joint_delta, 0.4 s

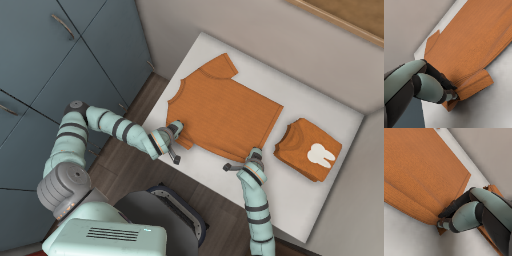R joints 39 24 -35 105 52 -106 72, 500 -82 20, -8 -2 -100, 98 19 -8, 0, tips 13 30 105, 18 42 106, 4 41 105. L joints 35 49 -46 136 65 -127 124, 391 173 49, -4 -1 -100, -98 -19 4, 0, tips 11 -32 105, 17 -41 105, 3 -41 105. Torso joints 233. Base. Camera 248 -25 1146, 17 15 -97, 66 -75 0

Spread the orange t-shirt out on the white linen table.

R539481519447575441506500t505536480i497477487m500488493 L564511554444626497468500t506464480i498522488m502510494 B500500500
